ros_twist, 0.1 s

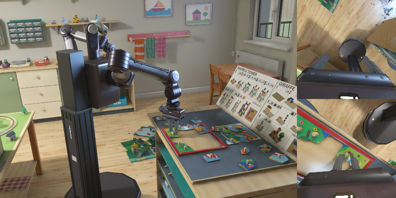R 128 -523 50, 0 0 -100, -6 100 0, 24. L 283 137 205, 0 0 -100, 0 -100 0, 110. Base. Camera -908 -1329 667, 69 65 -32, 67 -74 -4

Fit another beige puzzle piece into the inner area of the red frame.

right_twist: {linear: {x: 0.096, y: 0.096, z: 0.025}, angular: {x: 0.00, y: 0.00, z: 0.26}}
right_gripper: {position: 0.024}
left_twist: {linear: {x: -0.002, y: 0.004, z: 0.000}, angular: {x: 0.00, y: 0.00, z: 0.00}}
left_gripper: {position: 0.110}
cmd_vel: {linear: {x: 0.000, y: 0.000}, angular: {z: 0.00}}
